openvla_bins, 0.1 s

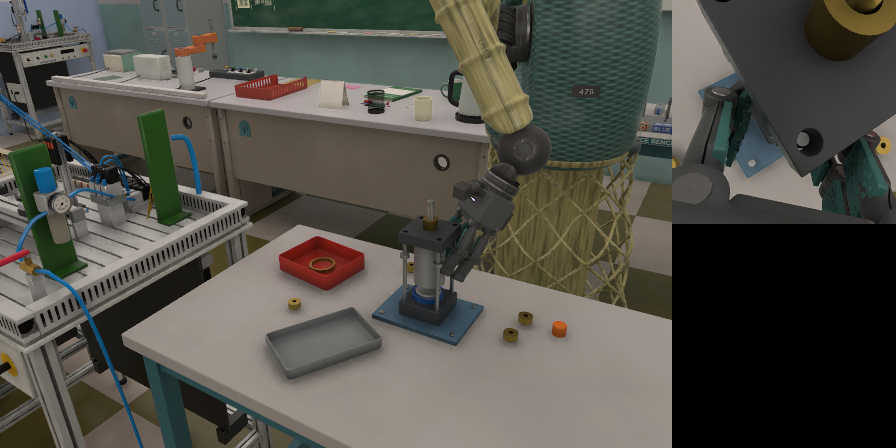R 201 65 1007, -49 82 28, -19 -42 89, 53. Base. Camera 607, -5 -90 -43

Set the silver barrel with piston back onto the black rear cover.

128 131 130 128 128 128 94 128 128 128
